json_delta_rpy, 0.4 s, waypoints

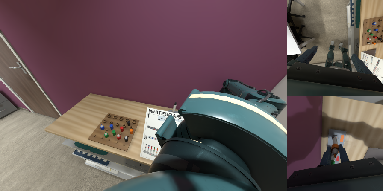R -19 -793 136, 1 0 -100, -68 73 0, 24. L 393 140 443, 0 0 -100, 0 -100 0, 110. Base. Head -52 36. Camera 83 -69 631, 50 -64 -59, -79 -62 0

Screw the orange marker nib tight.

{"right": {"position": {"x": 0.1, "y": 0.0, "z": -1.1}, "rotation": {"roll": 0.3, "pitch": -0.1, "yaw": -33.3}, "grip": 0.18}, "left": {"position": {"x": 0.0, "y": -0.3, "z": 0.0}}, "base": {"forward": 0.0, "left": 0.1, "turn_left": 0.0}}
